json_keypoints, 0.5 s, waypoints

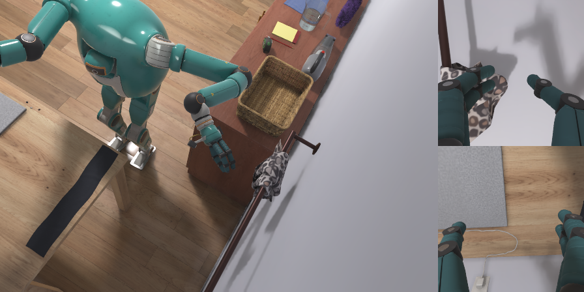R 581 -241 353, 0 0 -100, 0 100 0, 126, tips 0 -75 146, 12 74 147, -12 74 147. L 324 679 477, 45 83 -33, -18 -28 -94, 46, tips 0 32 146, 12 -31 147, -12 -31 147. Camera 806 724 1518, -46 -9 -89, -49 86 17
{"right": {"points": [581.7, -241.4, 472.9, 581.5, -314.3, 352.7, 581.3, -168.2, 353.0], "thumb": [0.0, -74.9, 145.6], "index": [11.5, 73.6, 146.7], "middle": [-11.5, 73.6, 146.7]}, "left": {"points": [270.5, 579.7, 516.7, 318.1, 670.2, 445.9, 330.2, 688.5, 507.8], "thumb": [0.0, 32.0, 145.8], "index": [11.5, -30.7, 146.8], "middle": [-11.5, -30.7, 146.9]}}

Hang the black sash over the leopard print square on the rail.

{"right": {"points": [581.7, -241.3, 473.4, 581.9, -314.1, 353.2, 581.8, -168.0, 353.6]}, "left": {"points": [328.3, 468.2, 444.9, 363.7, 525.0, 340.0, 401.3, 551.0, 387.4], "thumb": [0.0, 32.3, 145.7], "index": [11.5, -31.1, 146.7], "middle": [-11.5, -30.8, 146.9]}}
